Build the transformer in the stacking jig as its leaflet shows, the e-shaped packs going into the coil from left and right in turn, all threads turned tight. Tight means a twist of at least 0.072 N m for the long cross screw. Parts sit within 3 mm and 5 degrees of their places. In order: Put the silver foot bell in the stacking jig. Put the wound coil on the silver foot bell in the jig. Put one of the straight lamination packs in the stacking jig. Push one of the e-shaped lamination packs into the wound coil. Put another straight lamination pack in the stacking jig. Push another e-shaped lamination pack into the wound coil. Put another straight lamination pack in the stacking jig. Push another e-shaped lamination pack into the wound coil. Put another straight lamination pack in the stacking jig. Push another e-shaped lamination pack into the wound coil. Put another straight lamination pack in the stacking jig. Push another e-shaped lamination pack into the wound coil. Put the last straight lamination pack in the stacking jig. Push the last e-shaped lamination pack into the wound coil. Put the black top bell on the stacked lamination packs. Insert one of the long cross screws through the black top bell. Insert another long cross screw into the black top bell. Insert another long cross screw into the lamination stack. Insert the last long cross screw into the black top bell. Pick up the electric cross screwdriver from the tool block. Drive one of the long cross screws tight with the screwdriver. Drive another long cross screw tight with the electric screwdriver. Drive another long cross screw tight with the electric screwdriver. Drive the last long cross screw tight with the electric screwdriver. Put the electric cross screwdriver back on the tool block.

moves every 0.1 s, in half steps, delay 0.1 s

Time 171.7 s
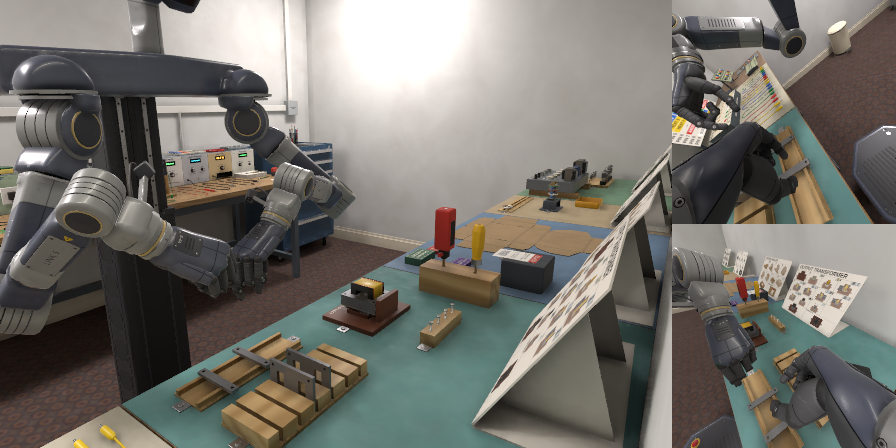C514 R447573417495584554600501507015t515526624i516568626m506544574r490540566l479539559e368577411 L454591449497600497562504578015t515474625i515432626m506457574r490460566l479461560e498563538

R445518460466446479500e445464460 L455568450
R445518460466446479500e435452457 L474566472
R445520460468448480500e439452465 L489548489
R447520461468450480500e441454475 L500528497
R450518464470452479500e453464486 L503512500
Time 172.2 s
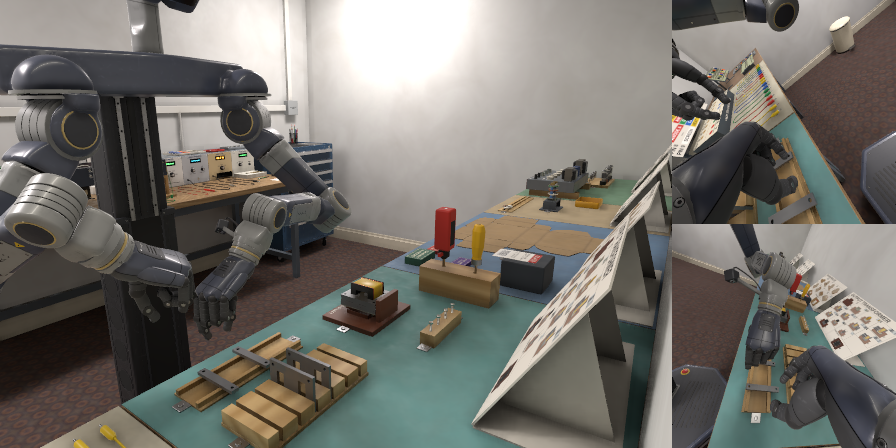C514 R432579404494597523583492556015t515526624i516568626m506544574r490540566l479539559e354568402 L442604436497600497562504578015t515474625i515432626m506457574r490460566l479461560e494567526

R461512472477462484500e465470490
R474508482485474491500e472472491 L500500503
R486504492491486495500e483482492 L500500503
Re495494496
hold
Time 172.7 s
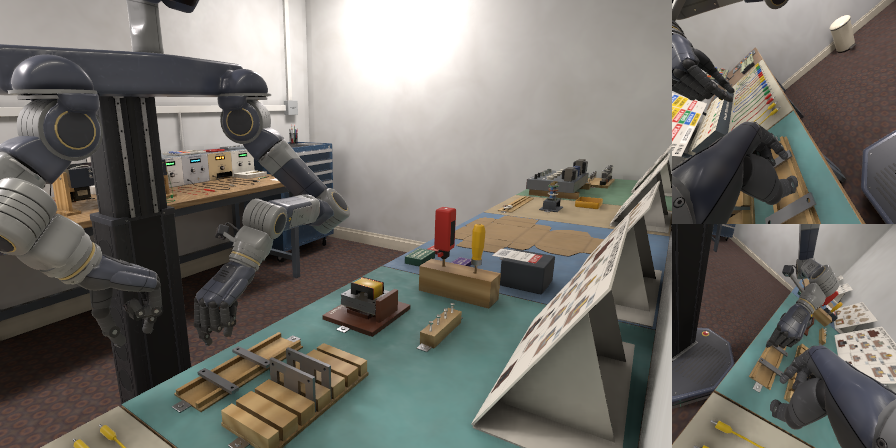C514 R423582396503600504561496579015t515526624i516568626m506544574r490540566l479539559e344560400 L442606436497600497562504579015t515474625i515432626m506457574r490460566l479461560e494568526

hold
R500500503
hold
R501500506 L502500504
hold
R502498504
hold
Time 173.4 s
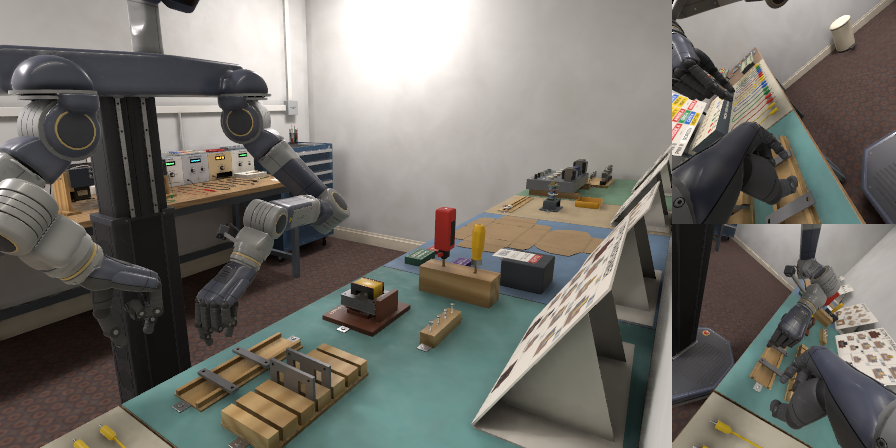C514 R424582396503600503561496579015t515526624i516568626m506544574r490540566l479539559e344560400 L443606436497600497562504579015t515474625i515432626m506457574r490460566l479461560e494568526

hold
L512508517
L522520530
L526532535
L524540531
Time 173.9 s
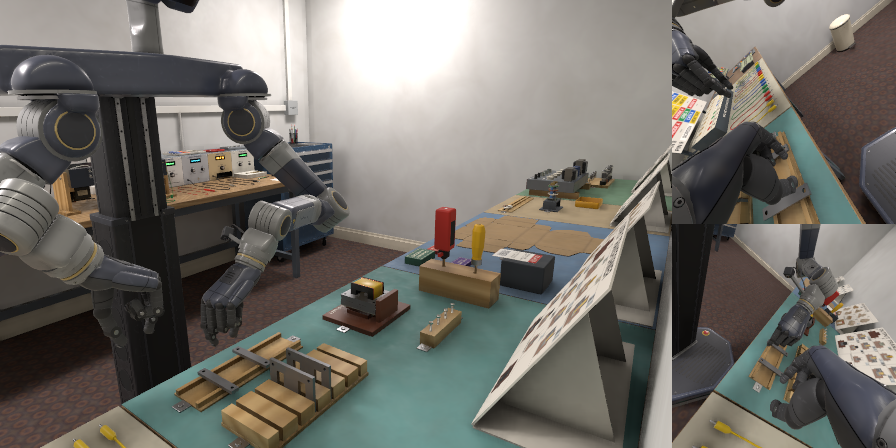C514 R424582396503600503561496579015t515526624i516568626m506544574r490540566l479539559e345560400 L446609440497600497562504579015t515474625i515432626m506457574r490460566l479461560e493568533

L515540519
R499500502 L505534509
L500520503
hold
hold
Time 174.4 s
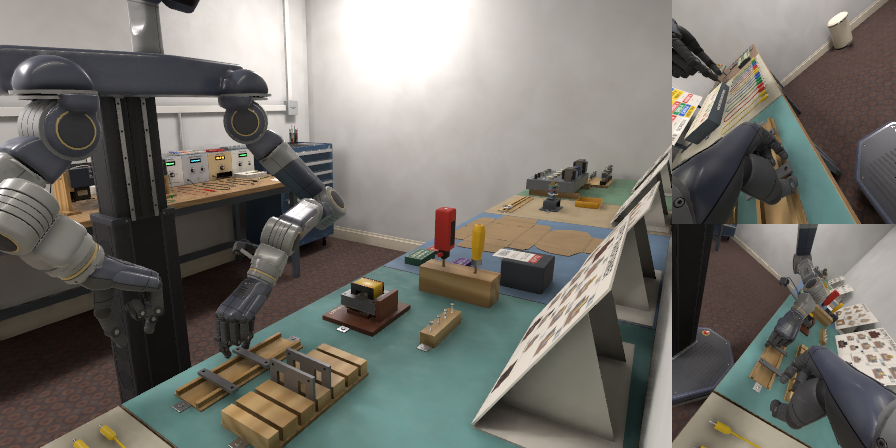C514 R424582396503600503561496579015t515526624i516568626m506544574r490540566l479539559e345560400 L449617443497600497562504579015t515474625i515432626m506457574r490460566l479461560e492568537

hold
Lt500494500i500506500
hold
Lt500495500i500506500
Lt500495500i500506500
Lt500495500i501506500
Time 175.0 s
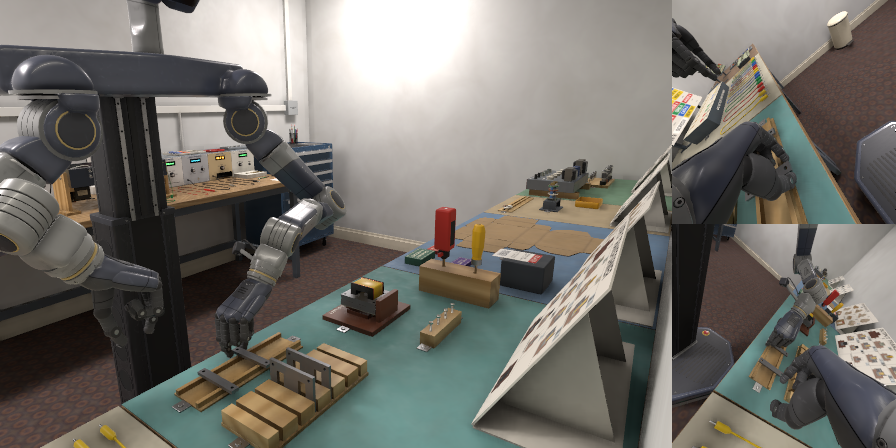C514 R424582396503600503561496579015t515526624i516568626m506544574r490540566l479539559e345560400 L449617443497600497562504579006t515469625i515438626m506457574r490460566l479461560e492568537

Lt500499499i500502499
Lt501487496i502514495m500500499r500500498l500500499
Lt503475490i505525489m500500497r500500497l501500497
Lt504467485i506531484r500500497
Lm500500497r500500497l501499497
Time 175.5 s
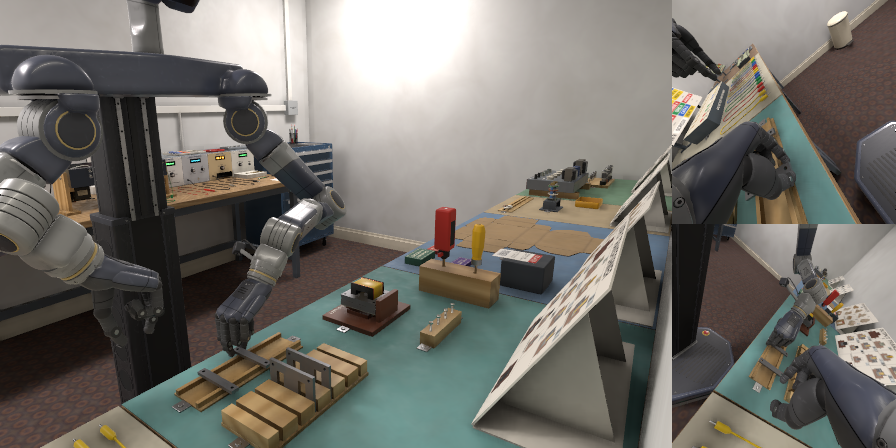C514 R424582396503600503561496579015t515526624i516568626m506544574r490540566l479539559e345560400 L449617443497600497562504579002t515467624i516442625m506456572r490460564l479461558e492568537

L499492502t504467485i507531484m500500497r500500497
L499478502m500500497r500500497l500500498
L499464502m500500497r500500497l500500498
L500454503
L500440503m500500497r500499497l500499498
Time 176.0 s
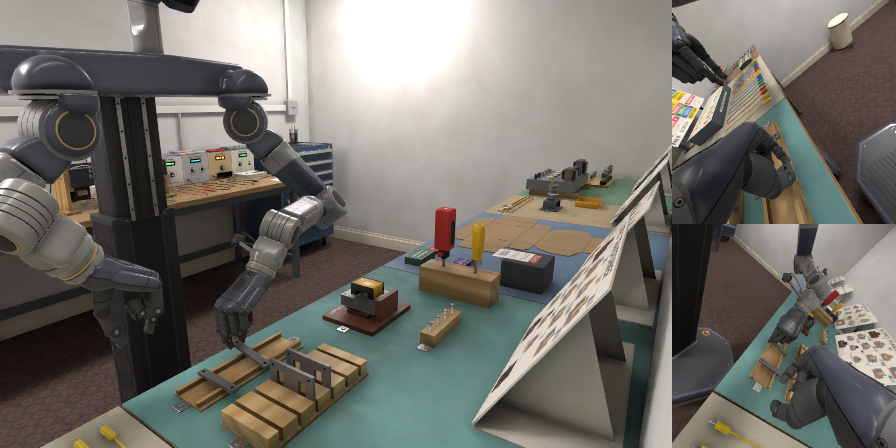C514 R424582396503600503561496579015t515526624i516568626m506544574r490540566l479539559e345560400 L449612443497600497562504579002t515466624i516442625m506456568r490460560l479460554e492568537

L500424503
L512416514m500500497l500499498
L534420531501500496500m500500497r500499498
L555440550502500494500
L571470565504500495500e514466569
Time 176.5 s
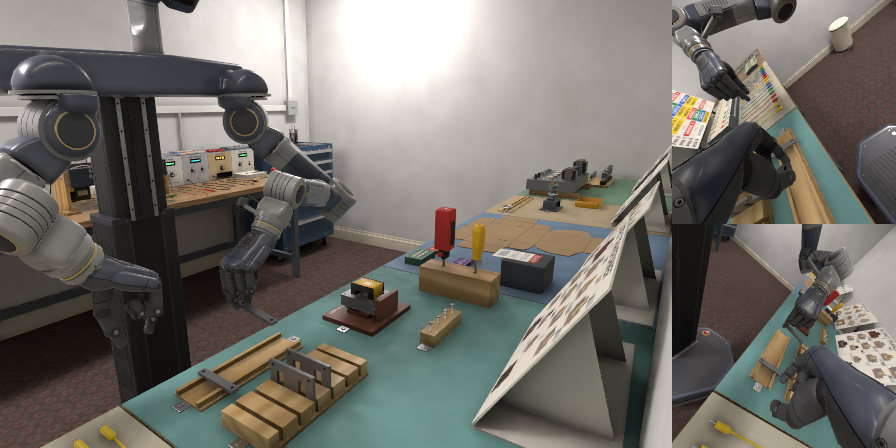C514 R424582396503600503561496579015t515526624i516568626m506544574r490540566l479539559e345560400 L456591449500600497562502579002t515466624i516442625m507456563r490458556l478459552e499561539

L578492573504500495500m500499499r499498499l500499499e499468586
L579500574505500494500e489470585
L579502574505500494500e483470581
L579504571503500492500
L579504571503500492500
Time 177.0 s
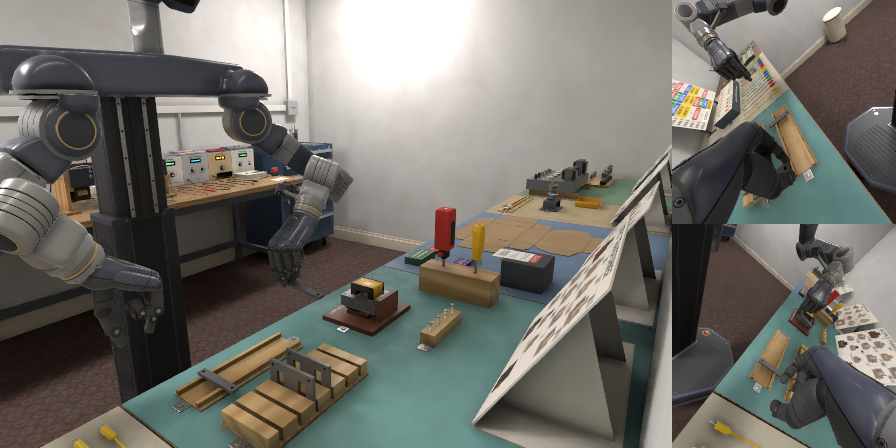C514 R424582396503600503561496579015t515526624i516568626m506544574r490540566l479539559e345560400 L475590467504600500561497579003t515466624i516442625m507455562r490457555l478458551e497554558

L577502570505500494500
L571502565505500494500
L559502554505500494500
L545502540504500495500
L531500529e495484516
